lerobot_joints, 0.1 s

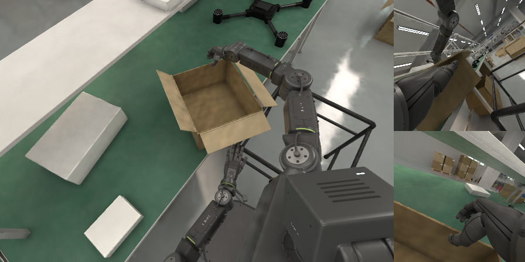R joints 59 78 -65 61 79 -32 37, 558 -663 204, 37 13 -92, 70 -70 18, 36, tips 13 15 105, 17 63 105, 3 63 105, -10 64 102, -23 64 92. L joints 40 5 -102 100 -31 -22 76, 232 -266 67, 5 -66 -75, -18 73 -65, 25, tips 47 -87 62, 23 -121 81, 3 -129 85, -15 -122 82, -34 -105 70. Torso joints 680. Camera 229 63 979, 24 -39 -89, -89 -46 -4
{"right_j1.pos": 59.1, "right_j2.pos": 78.4, "right_j3.pos": -64.7, "right_j4.pos": 61.1, "right_j5.pos": 79.3, "right_j6.pos": -31.8, "right_j7.pos": 36.5, "right_grip.pos": 45, "right_thumb_x.pos": 12.6, "right_thumb_y.pos": 14.8, "right_thumb_z.pos": 104.5, "right_index_x.pos": 17.3, "right_index_y.pos": 63.3, "right_index_z.pos": 105.4, "right_middle_x.pos": 3.5, "right_middle_y.pos": 63.5, "right_middle_z.pos": 105.4, "right_ring_x.pos": -10.4, "right_ring_y.pos": 64.2, "right_ring_z.pos": 102.3, "right_little_x.pos": -23.3, "right_little_y.pos": 63.7, "right_little_z.pos": 91.6, "left_j1.pos": 39.8, "left_j2.pos": 5.5, "left_j3.pos": -102.4, "left_j4.pos": 100.2, "left_j5.pos": -30.9, "left_j6.pos": -22.4, "left_j7.pos": 76.3, "left_grip.pos": 31, "left_thumb_x.pos": 46.8, "left_thumb_y.pos": -87.2, "left_thumb_z.pos": 62.1, "left_index_x.pos": 22.7, "left_index_y.pos": -121.1, "left_index_z.pos": 81.0, "left_middle_x.pos": 3.2, "left_middle_y.pos": -129.0, "left_middle_z.pos": 85.4, "left_ring_x.pos": -15.1, "left_ring_y.pos": -121.6, "left_ring_z.pos": 81.8, "left_little_x.pos": -33.7, "left_little_y.pos": -104.7, "left_little_z.pos": 70.0, "t1.pos": 680.0}

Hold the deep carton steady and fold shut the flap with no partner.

{"right_j1.pos": 58.7, "right_j2.pos": 76.9, "right_j3.pos": -67.8, "right_j4.pos": 60.4, "right_j5.pos": 78.2, "right_j6.pos": -28.7, "right_j7.pos": 39.1, "right_grip.pos": 35, "right_thumb_x.pos": 12.6, "right_thumb_y.pos": 18.8, "right_thumb_z.pos": 104.5, "right_index_x.pos": 17.3, "right_index_y.pos": 58.3, "right_index_z.pos": 105.4, "right_middle_x.pos": 3.5, "right_middle_y.pos": 58.5, "right_middle_z.pos": 105.4, "right_ring_x.pos": -10.4, "right_ring_y.pos": 59.2, "right_ring_z.pos": 102.3, "right_little_x.pos": -23.3, "right_little_y.pos": 58.6, "right_little_z.pos": 91.6, "left_j1.pos": 41.7, "left_j2.pos": 2.4, "left_j3.pos": -102.1, "left_j4.pos": 95.8, "left_j5.pos": -30.1, "left_j6.pos": -21.0, "left_j7.pos": 77.2, "left_grip.pos": 31, "left_thumb_x.pos": 46.8, "left_thumb_y.pos": -87.1, "left_thumb_z.pos": 62.1, "left_index_x.pos": 23.0, "left_index_y.pos": -121.0, "left_index_z.pos": 81.6, "left_middle_x.pos": 3.2, "left_middle_y.pos": -129.1, "left_middle_z.pos": 85.2, "left_ring_x.pos": -15.2, "left_ring_y.pos": -121.7, "left_ring_z.pos": 81.7, "left_little_x.pos": -34.2, "left_little_y.pos": -104.6, "left_little_z.pos": 70.3, "t1.pos": 679.1}
